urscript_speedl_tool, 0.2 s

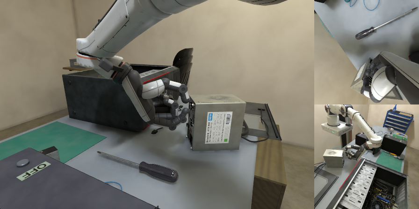R 90 171 488, 100 3 3, -3 100 0, 1, tips 24 50 155, 26 84 157, 9 61 105, -14 57 93, -31 56 81. Camera 314, 0 33 95, 100 1 0

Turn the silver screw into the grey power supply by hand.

speedl(in_tool([0.004, -0.003, 0.005, 0.07, 0.00, 0.00]), a=5)
rq_move(245)
set_thumb([0.000, 0.000, 0.000])
set_index([0.000, 0.000, 0.000])
set_middle([0.000, 0.000, 0.000])
set_ring([0.000, 0.004, 0.005])
set_little([0.000, 0.000, 0.000])
